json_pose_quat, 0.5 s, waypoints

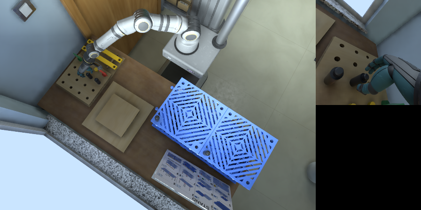R 540 -411 86, 0 0 -100, 87 -50 0, 40, tips 13 13 104, 18 65 105, 3 66 105. Base. Camera 675 217 1264, -18 -13 -98, -56 83 -1
{"arm": {"position": [0.540, -0.411, 0.086], "rotation": [0.000, -0.865, -0.502, -0.001], "gripper": 0.040, "thumb": [0.013, 0.013, 0.104], "index": [0.018, 0.065, 0.105], "middle": [0.003, 0.066, 0.105]}, "base": [0.000, 0.000, 0.000]}

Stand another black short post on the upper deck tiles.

{"arm": {"position": [0.540, -0.410, 0.070], "gripper": 0.003, "thumb": [0.016, 0.048, 0.095], "index": [0.017, 0.039, 0.100], "middle": [0.003, 0.049, 0.102]}}
